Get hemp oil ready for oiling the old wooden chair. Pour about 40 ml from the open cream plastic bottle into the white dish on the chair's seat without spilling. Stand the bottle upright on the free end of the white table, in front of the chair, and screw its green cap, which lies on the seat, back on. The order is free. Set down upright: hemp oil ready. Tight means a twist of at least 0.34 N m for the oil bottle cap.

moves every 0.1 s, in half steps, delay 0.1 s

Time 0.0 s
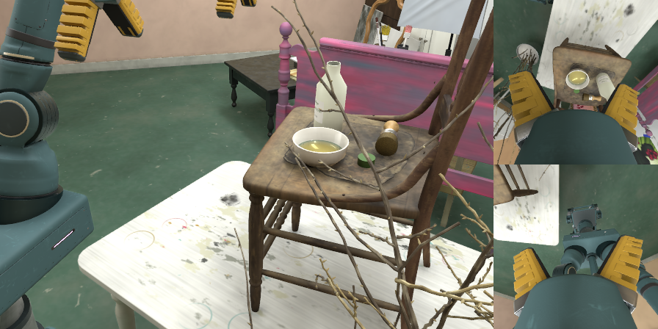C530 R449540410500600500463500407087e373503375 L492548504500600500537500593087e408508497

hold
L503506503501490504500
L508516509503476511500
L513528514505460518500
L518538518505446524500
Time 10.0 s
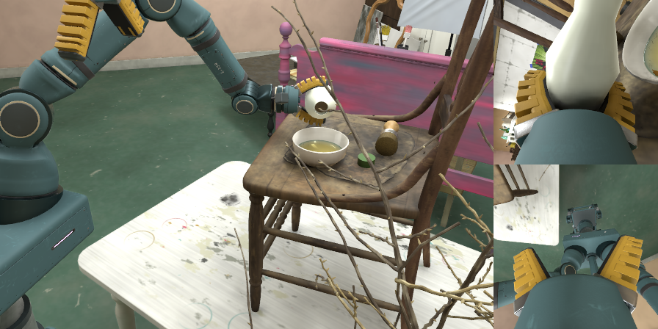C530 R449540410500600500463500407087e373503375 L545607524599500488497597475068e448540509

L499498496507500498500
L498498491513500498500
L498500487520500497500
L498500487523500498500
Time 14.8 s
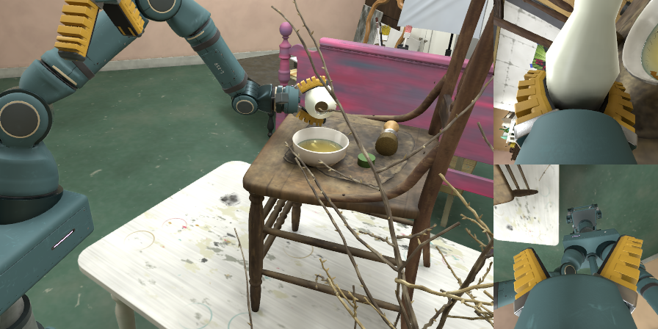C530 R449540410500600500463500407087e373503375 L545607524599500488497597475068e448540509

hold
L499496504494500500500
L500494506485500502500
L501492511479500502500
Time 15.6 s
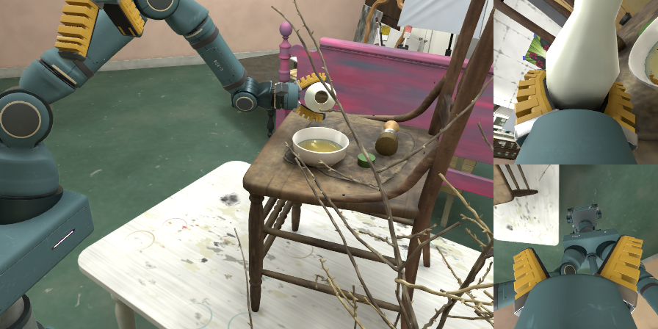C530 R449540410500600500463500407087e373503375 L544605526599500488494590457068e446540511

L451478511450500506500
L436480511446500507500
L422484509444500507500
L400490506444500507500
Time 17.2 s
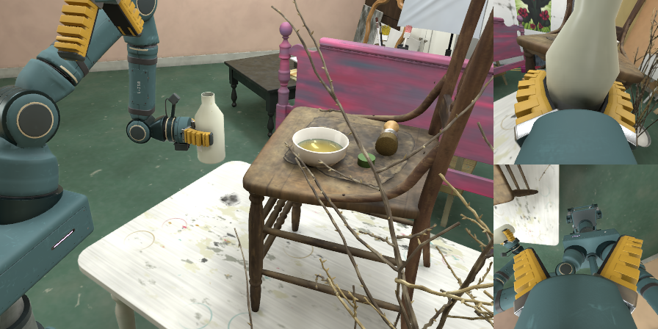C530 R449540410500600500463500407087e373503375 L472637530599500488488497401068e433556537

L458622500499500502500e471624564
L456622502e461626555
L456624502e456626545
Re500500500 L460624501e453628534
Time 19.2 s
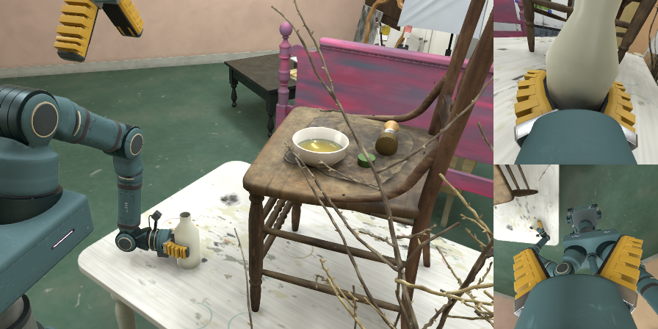C530 R449540410500600500463500407087e373503375 L452725531599500488488497401068e410641539

L500460500
L502432501
L504414499
L510392501
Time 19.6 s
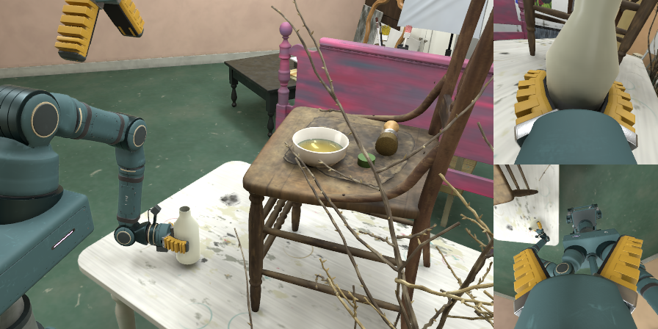C530 R449540410500600500463500407087e373503375 L452718531599500488488497401068e413634543

L515380500
L519370499e530382525
L523372498e533380514
L530372498e527374508
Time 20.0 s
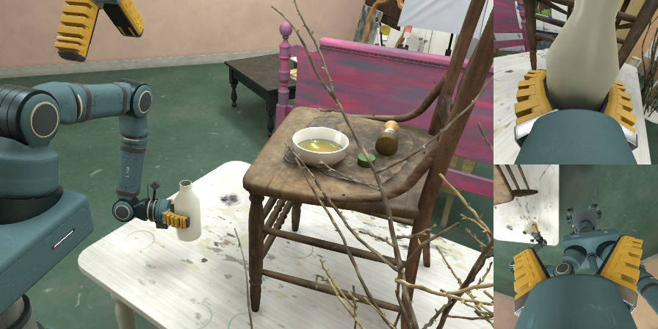C530 R449540410500600500463500407087e373503375 L455694531599501488488497401068e418611550

L534374497
L538374499
L540378499
L540378497
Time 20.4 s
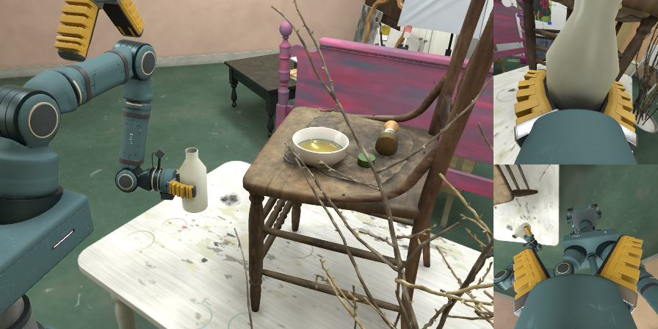C530 R449540410500600500463500407087e373503375 L462668531599501488488497401068e423584550

L540376497
L538378499
L540376499
L545378496502500499500
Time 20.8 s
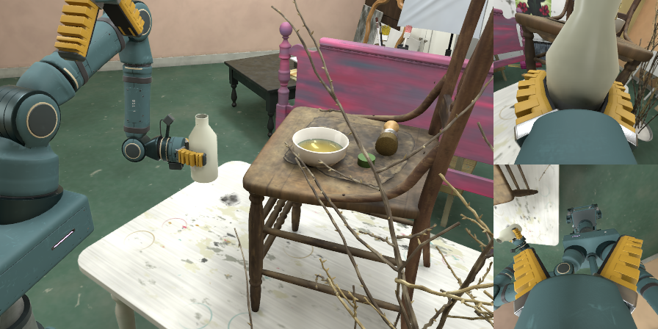C530 R449540410500600500463500407087e373503375 L470642530599500488488497401068e423558544

L549384497504500499500
L561388497509500498500
L571396498515500498500
L586410498524500497500
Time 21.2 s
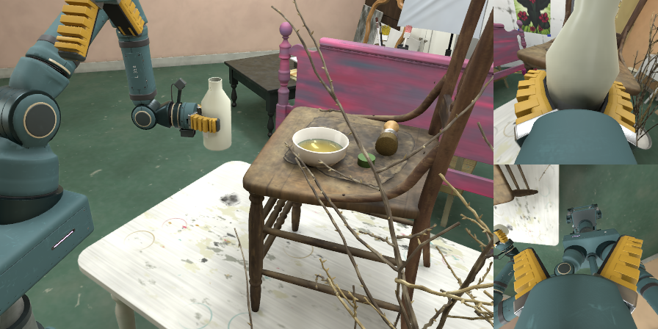C530 R449540410500600500463500407087e373503375 L483615529599500487487502401068e419530527

L600424500531500494500
L613450499539500495500
L623468500545500494500
L625486499550498494500
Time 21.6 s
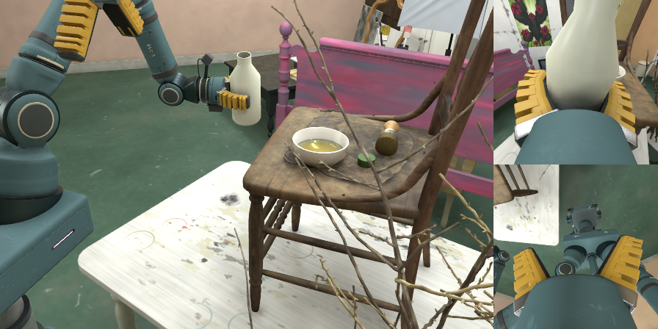C530 R449540410500600500463500407087e373503375 L501601529599500487487523403068e420525520

L623496498552498494500
L612506495554500495500
L592512493556500493500
L574518490559498492500
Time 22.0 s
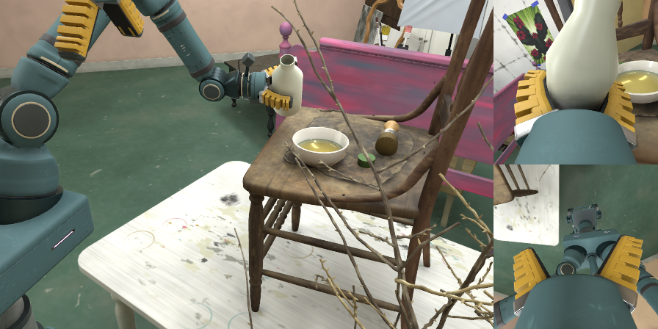C530 R449540410500600500463500407087e373503375 L527599529599500487489556418068e430531519

L558522488558498494500
L545524488556500493500
L539524486554500493500
L528520489543500496500
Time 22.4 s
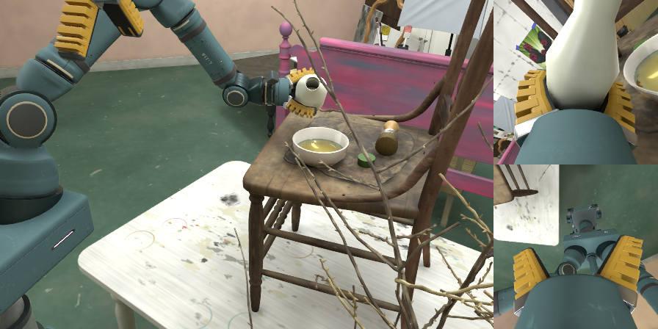C530 R449540410500600500463500407087e373503375 L540603526599500487494585448068e440538518

L520514489534500497500
L510508495521500498500
L501504496511500499500
L499502498506500500500
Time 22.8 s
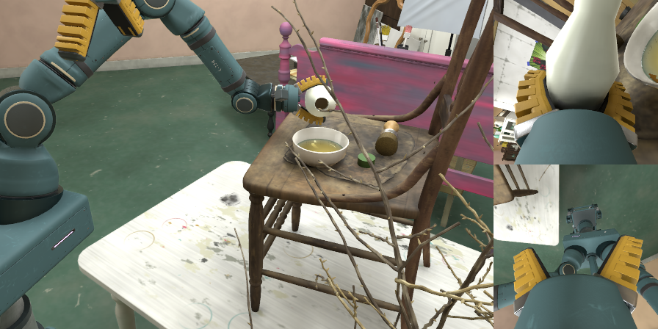C530 R449540410500600500463500407087e373503375 L545606524599500487496595470068e444542516

hold
hold
hold
hold
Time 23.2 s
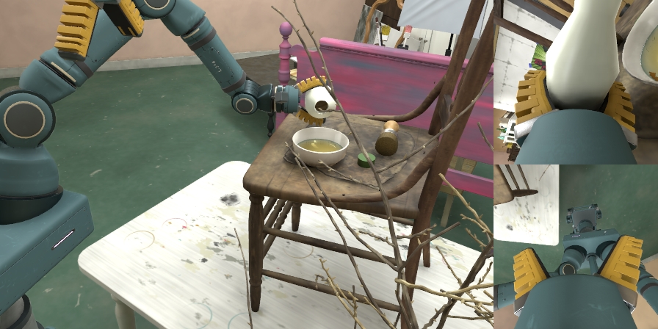C530 R449540410500600500463500407087e373503375 L545606524599500487496596473068e444541515

hold
hold
hold
hold
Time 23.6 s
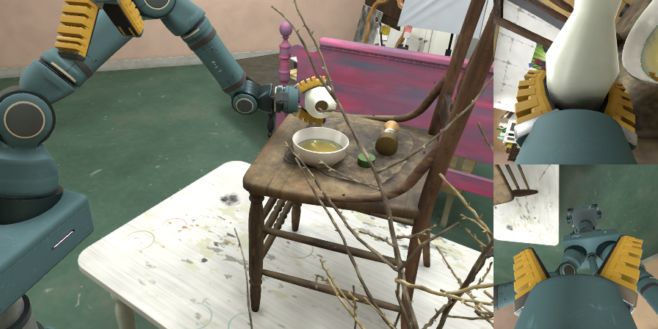C530 R449540410500600500463500407087e373503375 L545607524599500487496596473068e444542516

hold
hold
hold
hold
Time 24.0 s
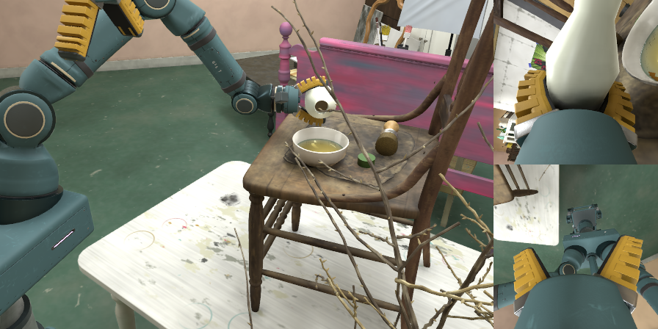C530 R449540410500600500463500407087e373503375 L545607524599500487496596473068e444542516

L499498498509500498500
L498498493516500496500
L500500487522500496500
L500500485526500497500
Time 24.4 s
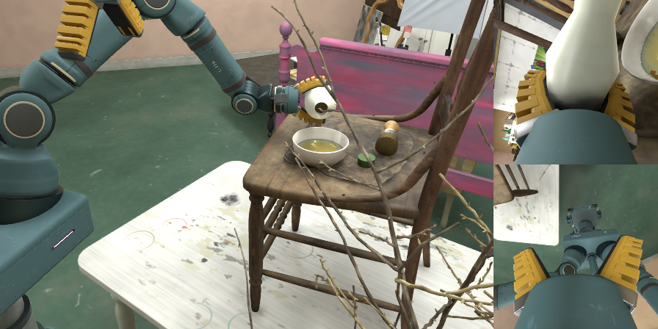C530 R449540410500600500463500407087e373503375 L545606523599500487497598478068e444541515

L500500487523500498500
L498498491520500497500
hold
hold
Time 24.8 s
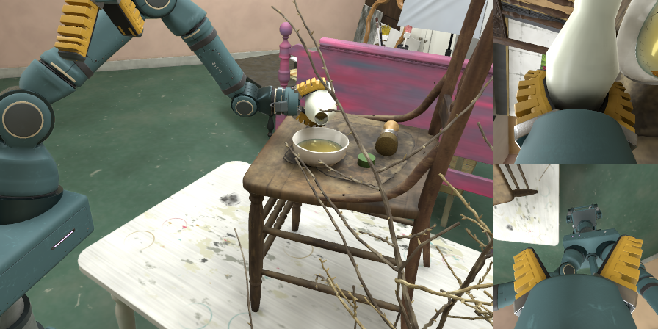C530 R449540410500600500463500407087e373503375 L545607521599500487500600495068e445541513

hold
hold
hold
hold
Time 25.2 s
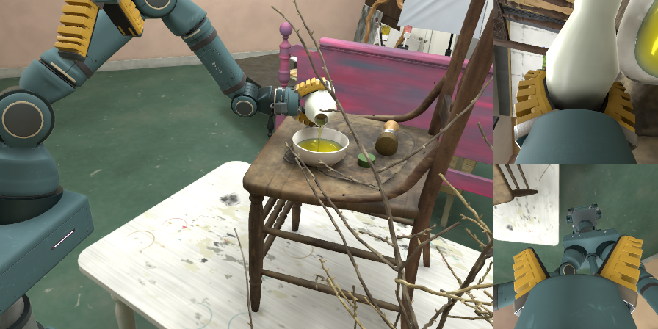C530 R449540410500600500463500407087e373503375 L545607521599500487500600496068e445541513

hold
hold
hold
hold
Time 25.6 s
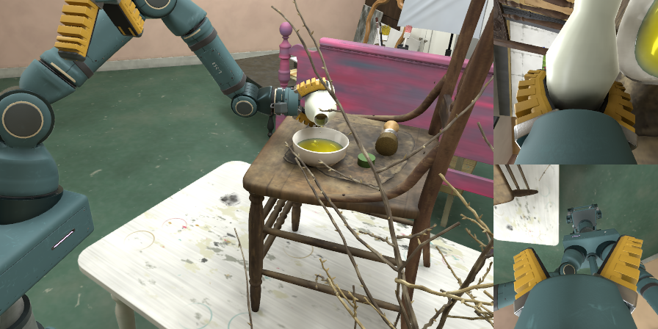C530 R449540410500600500463500407087e373503375 L545607521599500487500600495068e445541513

hold
hold
hold
hold
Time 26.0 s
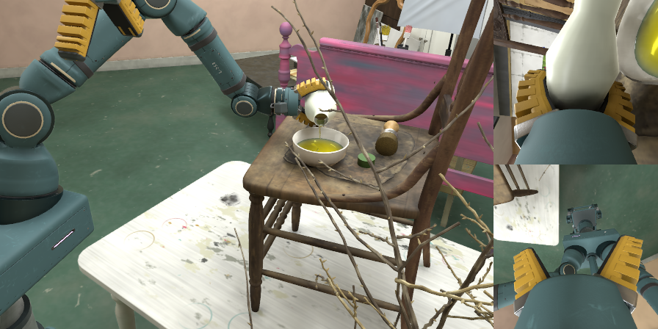C530 R449540410500600500463500407087e373503375 L545607521599500487500600495068e445541513

L499498504491500502500e495502509
L499498510480500503500
L502498515472500504500
L502498515472500504500
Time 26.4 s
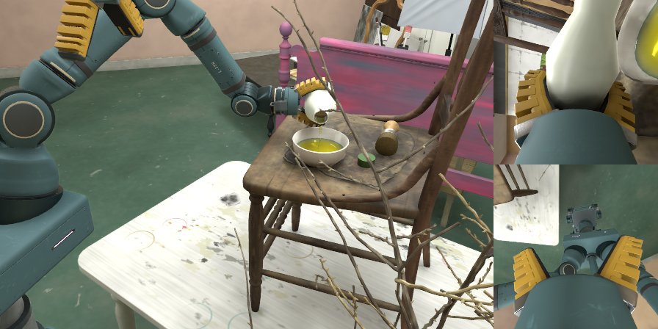C530 R449540410500600500463500407087e373503375 L545606522599500487498599486068e444541515

L502498509479500502500
L501500504489498501500
L499500502
L500500500500500500500
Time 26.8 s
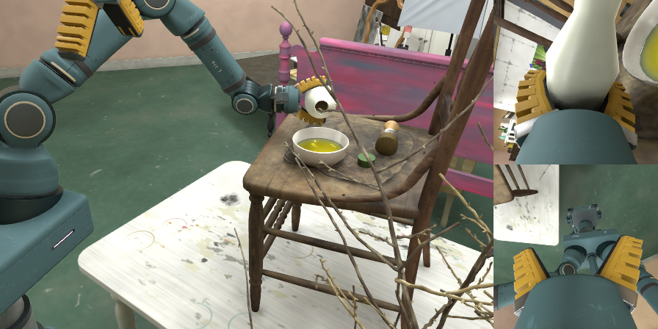C530 R449540410500600500463500407087e373503375 L545606524599500488497596473068e444542516

hold
hold
hold
L498498499
